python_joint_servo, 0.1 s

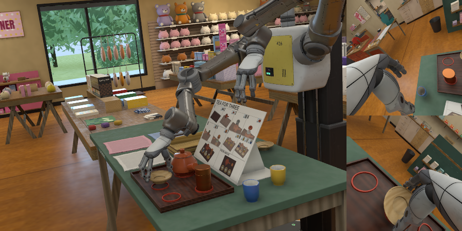R joints 72 15 -92 66 38 -51 81, 760 74 63, 2 0 -100, 98 18 2, 96, tips 9 -7 134, 25 108 136, 7 103 135, -11 102 131. L joints 124 78 -114 135 -105 80 -65, 464 276 352, 1 0 -100, -80 -59 0, 77, tips 11 -4 134, 26 -97 135, 7 -98 135, -11 -43 71. Torso joints 790. Base. Camera 1157 1382 593, -34 -92 -21, -92 37 -11
right.servo_j([1.261, 0.266, -1.603, 1.157, 0.668, -0.898, 1.408])
right.gripper.move(0.096)
right.move_thumb(0.009, -0.007, 0.134)
right.move_index(0.025, 0.108, 0.136)
right.move_middle(0.007, 0.103, 0.135)
right.move_ring(-0.011, 0.102, 0.131)
left.servo_j([2.163, 1.369, -1.985, 2.350, -1.826, 1.402, -1.139])
left.gripper.move(0.077)
left.move_thumb(0.011, -0.004, 0.134)
left.move_index(0.026, -0.097, 0.135)
left.move_middle(0.007, -0.098, 0.135)
left.move_ring(-0.011, -0.043, 0.071)
torso.move(0.790)
base.move(0.000, 0.000, 0.000)

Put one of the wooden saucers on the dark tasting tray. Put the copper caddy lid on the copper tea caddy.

right.servo_j([1.266, 0.272, -1.616, 1.163, 0.671, -0.892, 1.417])
right.gripper.move(0.081)
right.move_thumb(0.007, -0.001, 0.135)
right.move_index(0.025, 0.109, 0.136)
right.move_middle(0.006, 0.097, 0.135)
right.move_ring(-0.012, 0.102, 0.131)
left.servo_j([2.163, 1.363, -1.983, 2.350, -1.823, 1.403, -1.134])
left.move_thumb(0.011, -0.005, 0.134)
left.move_index(0.026, -0.098, 0.135)
left.move_middle(0.007, -0.097, 0.135)
